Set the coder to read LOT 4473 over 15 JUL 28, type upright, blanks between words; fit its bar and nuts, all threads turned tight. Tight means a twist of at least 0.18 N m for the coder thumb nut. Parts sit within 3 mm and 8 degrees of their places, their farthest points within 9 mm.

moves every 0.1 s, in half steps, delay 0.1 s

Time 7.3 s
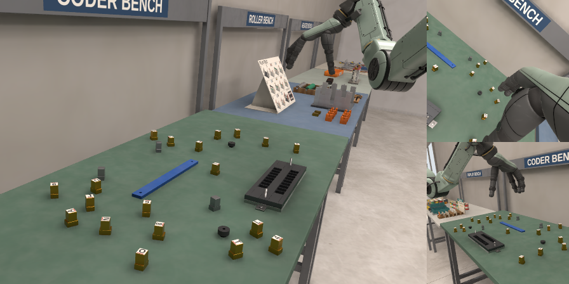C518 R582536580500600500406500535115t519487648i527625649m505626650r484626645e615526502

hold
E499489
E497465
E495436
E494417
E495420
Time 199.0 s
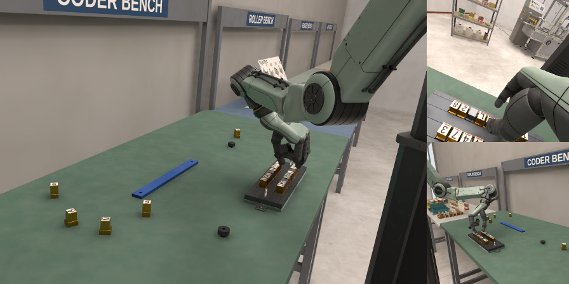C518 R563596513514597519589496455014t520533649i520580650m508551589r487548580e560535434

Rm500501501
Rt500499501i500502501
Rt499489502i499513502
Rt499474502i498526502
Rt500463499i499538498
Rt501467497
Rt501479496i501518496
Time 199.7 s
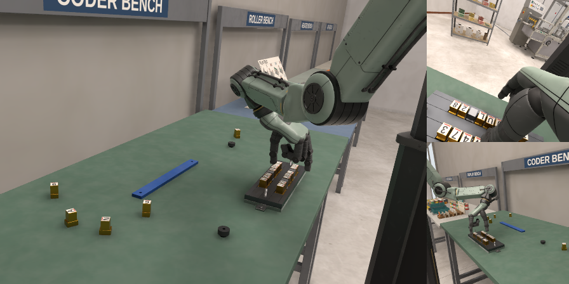C518 R563596513514597519589496454062t519502650i519614651m508552590r487548580e560534435

Rt500491498
hold
Rt500499500
hold
hold
hold
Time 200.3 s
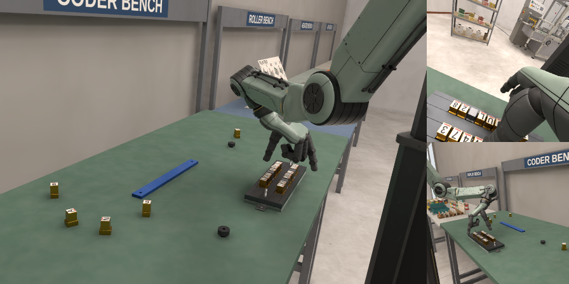C518 R563596513514597519589496454082t519487647i520625648m508552590r487548580e560534435

R485500500500484500500t500502501i500491502
R471500500498466501500t500505501i500488502
R462502498496456502500t500509501i500487501
R455502499496450502500t500511501i500489500
R452502500496444502500t500509500i500490500
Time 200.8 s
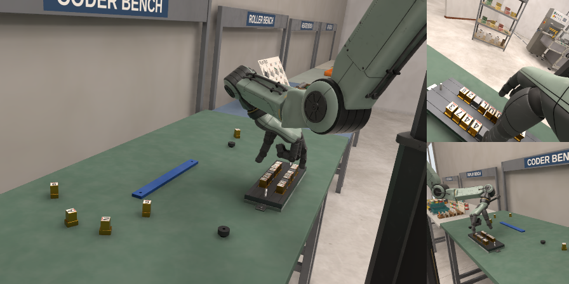C518 R556596514508598520598496480069t519493649i520611650m508552590r487548580e559537429

R450500501496444502500t500507499i500490496
R450500501496444502500t500505499i500489490
R448502502498442501500t500507500i501490485
R447502500498442501500t500508499i502491485
R450502501496442500500t500509495i502491491
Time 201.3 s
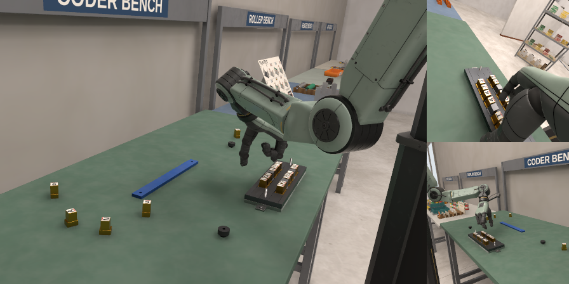C518 R541597514497598517594497534047t520506649i521592637m508552590r487548580e561542418

R450502501496442500500t501510487i501496496
R448502502498444501500t502511483i501497499
R448500502497444499500t502510485
R448502502497444499500t500507495i500499500
R446502503497442499500t499500503i500496499m500500499r500500499
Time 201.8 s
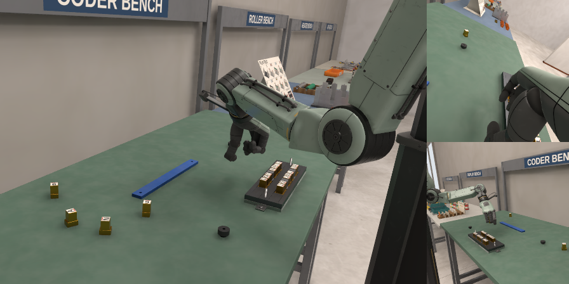C518 R526597514492599510562498578026t522523630i523586630m508552590r487548580e564545411

R446502503497442499500t500497500i500499500m500501500r500501500
R448502502497444499500t501501496
R448502502499444498500t501503496m500500501r500500501
R446500503499442498500t501504498i500501500
R448502502499442498500t500501500i500499500
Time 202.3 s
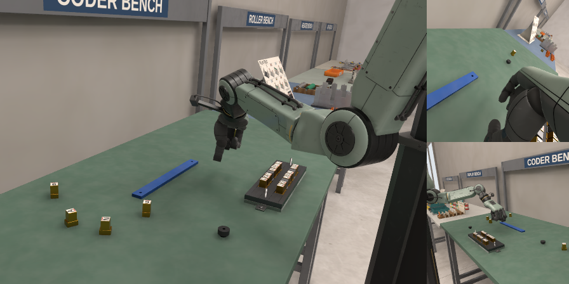C518 R511598514492600503511498599024t522525629i523584630m508553590r487549580e565545410

R446502503499444498500t500502500i500501500
R446500503499444498500
R446500503499442498500i500501500
R446502503499444498500
R448502502501444497500
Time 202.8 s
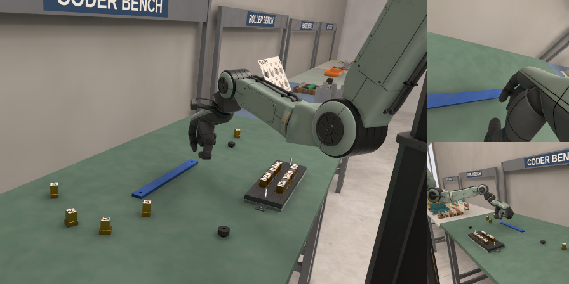C518 R496598514496600499457499590022t522528629i523585630m508553590r487548580e562543416

R448500502501442497500
R446502503501444497500
R448504502502446499500
R453516499500450500500
R462532500500460500500
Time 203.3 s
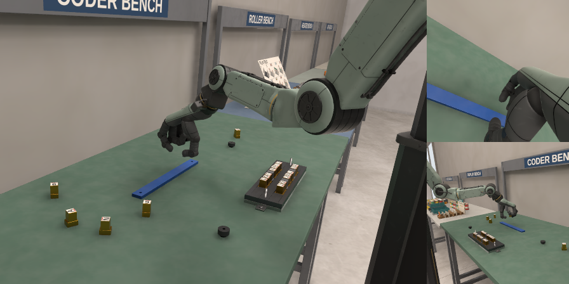C518 R481600515500600500415500552022t522528629i523585630m508553590r487548580e554535430

R476546500500476500500
R491552500498490501500
R499534498
hold
hold
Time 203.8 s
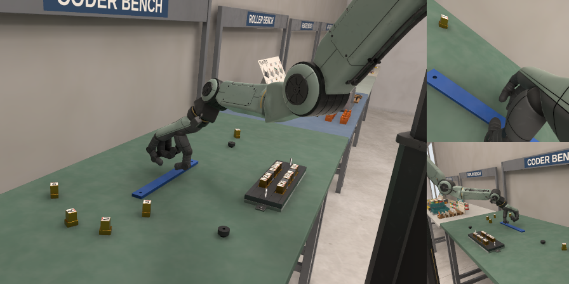C518 R478610515501600499409501542022t522528629i523585630m508553590r487548580e551531436

hold
hold
R502516499
R502532499503502501500
R502534499
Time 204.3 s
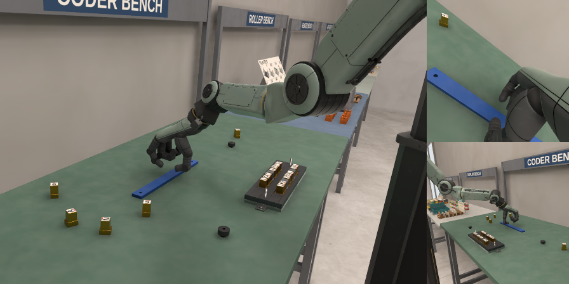C518 R478612515500600500409501542022t522528629i523585630m508553590r487548580e551531436

R499528498t500501500i500498500
R500522500500500500500t500505500i500495500
R500516500t500508500i501492500
R500508500t500511500i501490500
Rt500502500i501496501
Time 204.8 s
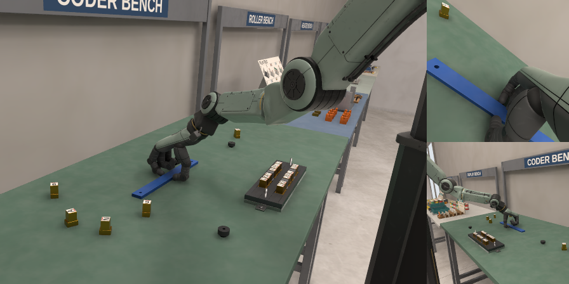C518 R478618515500600500410500543013t522533629i523579630m508552590r487548580e550529438

Rt500497499i500499500m500500499r500500499
Rt501501497i501495497m500500497r500500497
R501506497t501507496i501492496m500499496r500500496
Rt501509497i501492497m500500496r500500496
R501500497t501510497i502490497m500500496r500500496
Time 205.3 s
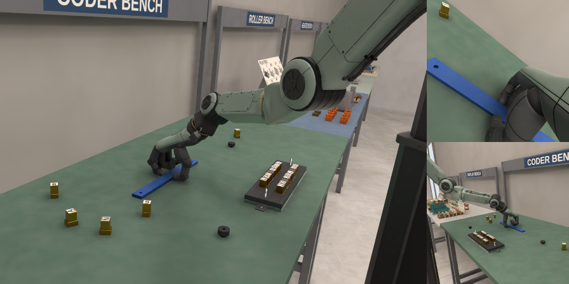C518 R478618515500600500410500543012t523533628i524577629m508552587r487548577e549529438

R501496497m500500496r500500497
R502490499i502489496m500500496r500500497
R500480500t500510496m500500496r500501497
R500470500
R500462500m500500496r500501497
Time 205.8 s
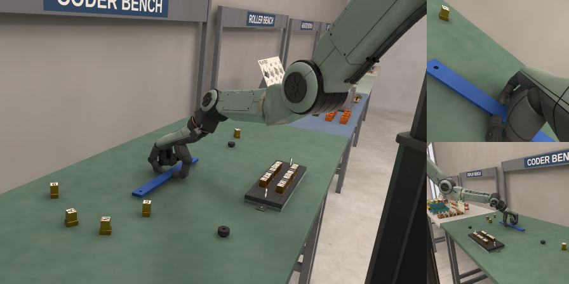C518 R478615514500600500410500543012t523534629i524577630m508552580r487549571e550530437

R500450500
R499442498m500501497r500501497
R500438487
R501436469500498500500
R504454432500496500500m500501499r500501499
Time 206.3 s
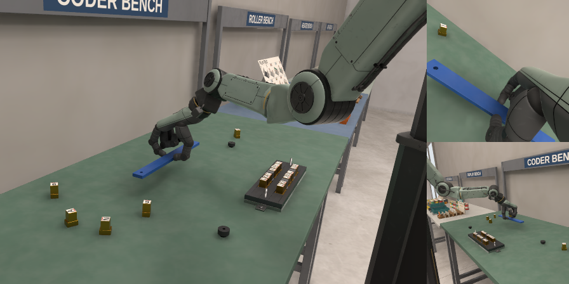C518 R478599511500600501409500542012t523534629i524577631m508553576r487550568e554535430

R503476402498494501500
R506488383497492499500
R505490377499492498500
R503494373500492500500
R503494373498492501500
